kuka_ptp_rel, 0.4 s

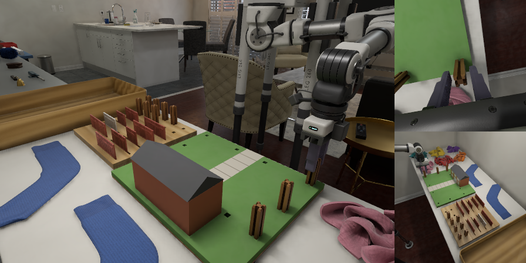R joints -98 98 99 106 84 80 88, 581 352 83, 0 0 -100, -100 8 0, 32. Torso joints 601. Base. Camera 1141 483 406, -67 -60 -43, -67 74 0

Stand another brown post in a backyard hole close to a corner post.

PTP_REL {A1 -0.40, A2 1.75, A3 -2.11, A4 0.54, A5 -2.17, A6 1.51, A7 -0.10}
